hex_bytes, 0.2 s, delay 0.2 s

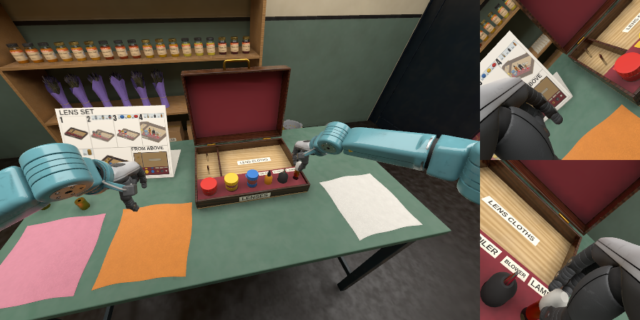R 224 483 508, 0 100 0, -15 0 99, 18, tips 15 30 124, 21 63 125, 4 63 126. L -265 392 298, 0 100 0, 9 0 -100, 38, tips 15 -10 124, 15 -83 125, 6 -44 74. Base. Head -5 42. Camera 595, 0 67 74, 100 0 0

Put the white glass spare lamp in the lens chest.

800800800800800800F7D800800800800800800800800800800800800800800800997800800800800800800800800800800800800800800
